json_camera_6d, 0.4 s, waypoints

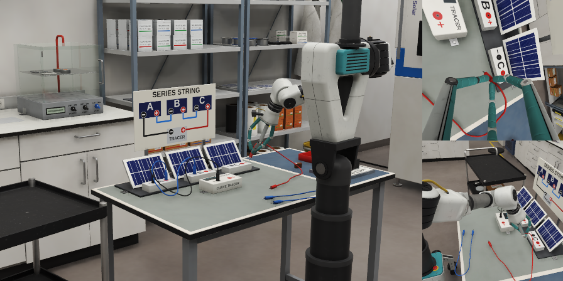R 175 36 2486, -37 80 47, 12 -47 88, 8, tips 0 -16 199, 7 2 199, -8 3 199. Base. Camera 687, 1 -98 -22
{"arm": {"position": [0.175, 0.036, 2.486], "rotation": [-0.922, -0.378, -0.078, 0.117, -0.467, 0.877], "gripper": 0.008, "thumb": [0.000, -0.016, 0.199], "index": [0.007, 0.002, 0.199], "middle": [-0.008, 0.003, 0.199]}, "base": [0.000, 0.000, 0.000]}

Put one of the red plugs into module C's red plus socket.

{"arm": {"position": [0.151, 0.021, 2.519], "rotation": [-0.889, -0.075, -0.453, -0.251, -0.746, 0.617], "gripper": 0.005, "thumb": [0.000, -0.015, 0.199], "index": [-0.006, 0.001, 0.194], "middle": [0.006, 0.002, 0.194]}, "base": [0.000, 0.000, 0.000]}
